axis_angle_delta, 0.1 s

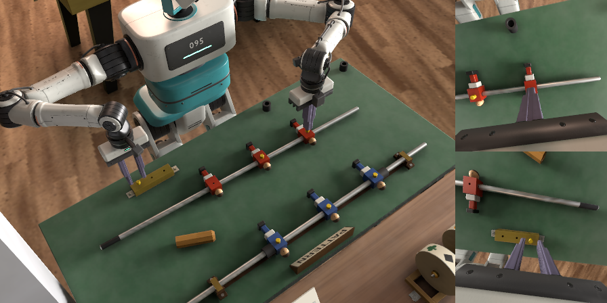R 312 -337 68, 0 0 -100, 0 -100 0, 32. L 452 198 66, 0 0 -100, 2 100 0, 0. Base. Camera 1186 -495 1172, -56 30 -77, 55 84 -7

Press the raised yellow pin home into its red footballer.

right position: 0.0 0.0 -0.7; rotation: -0.86 0.47 0.18 0.2
left position: 0.0 0.0 -0.3; gripper: 0.0
base: 0.0 0.0 0.0
